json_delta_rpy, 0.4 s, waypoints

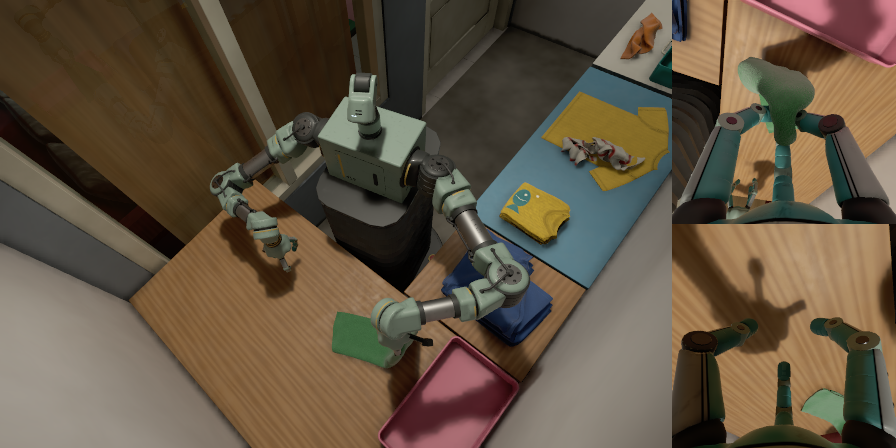R 386 -192 879, 0 -1 -100, -30 95 -1, 68, tips 0 -42 147, 36 21 147, -36 21 147. L 484 298 1024, 0 -1 -100, 79 62 -1, 5, tips 0 10 147, 13 -8 145, -6 -5 147. Base. Camera 674 439 2204, -32 -35 -88, -50 85 -16

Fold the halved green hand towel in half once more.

{"right": {"position": {"x": 0.1, "y": -0.1, "z": 0.0}, "thumb": {"thumb_x": 0.0, "thumb_y": -0.3, "thumb_z": 0.2}, "index": {"index_x": -0.1, "index_y": 0.0, "index_z": 0.1}, "middle": {"middle_x": -0.3, "middle_y": 0.1, "middle_z": 0.0}}, "left": {"position": {"x": -8.8, "y": 62.6, "z": 0.7}, "rotation": {"roll": 0.2, "pitch": 0.0, "yaw": 0.0}, "grip": 0.21, "thumb": {"thumb_x": 0.0, "thumb_y": -27.7, "thumb_z": -18.8}, "index": {"index_x": -29.8, "index_y": 17.8, "index_z": -23.9}, "middle": {"middle_x": 31.8, "middle_y": 20.0, "middle_z": -30.9}}, "base": {"forward": 0.1, "left": 0.0, "turn_left": 0.0}}
